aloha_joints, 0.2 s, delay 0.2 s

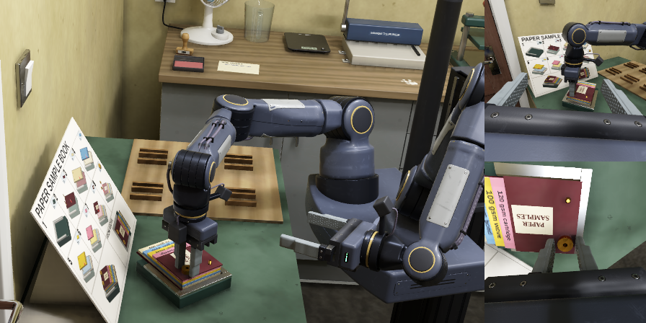R joints -13 86 68 48 -83 94 -152, 552 129 77, 0 0 -100, -51 86 0, 30. L joints 52 11 -1 116 72 84 33, 405 327 270, 69 -72 -7, -72 -68 -9, 110. Torso joints 536. Base. Camera 920 1366 966, -32 -84 -44, -95 31 9
[0.915, 0.189, -0.009, 2.025, 1.252, 1.468, 0.577, 1.00, -0.224, 1.506, 1.185, 0.837, -1.441, 1.632, -2.645, 0.28, 0.536, 0.000, 0.000, 0.000]

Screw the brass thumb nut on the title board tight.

[0.915, 0.189, -0.009, 2.025, 1.252, 1.468, 0.577, 1.00, -0.225, 1.504, 1.183, 0.837, -1.438, 1.635, -2.681, 0.09, 0.536, 0.000, 0.000, 0.000]
